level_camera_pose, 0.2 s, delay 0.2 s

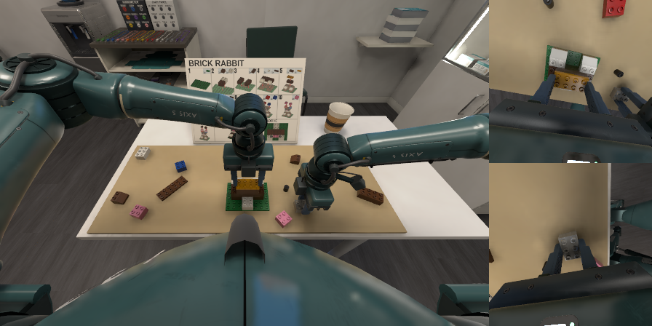R 170 454 239, 0 100 0, 2 0 -100, 31. L 9 393 277, 0 100 1, 100 0 0, 57. Base. Head 0 49. Camera 1214, 0 75 66, 100 0 0
R543614310500600500502500400031 L502598319500600501600500500057 B500500500 E500500

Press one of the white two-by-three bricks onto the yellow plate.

R543614310500600500502500400000 L502599319500600500600500500067
